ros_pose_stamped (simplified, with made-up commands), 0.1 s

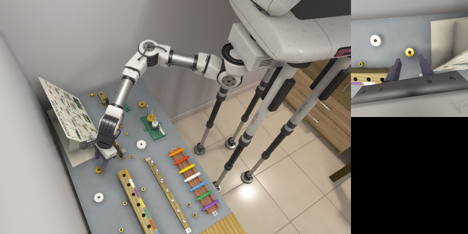R 843 146 72, 29 13 -95, 41 -91 0, 45. Base. Camera 761 652 1056, -25 -54 -81, -95 29 10
pose: {position: {x: 0.8429, y: 0.1461, z: 0.0721}, orientation: {x: -0.964, y: -0.208, z: -0.159, w: 0.035}}
gripper: {position: 0.0452}
base: {forward: 0.0000, left: 0.0000, turn_left: 0.000}

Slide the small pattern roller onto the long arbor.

pose: {position: {x: 0.8567, y: 0.1526, z: 0.0649}, orientation: {x: -0.970, y: -0.173, z: -0.171, w: 0.030}}
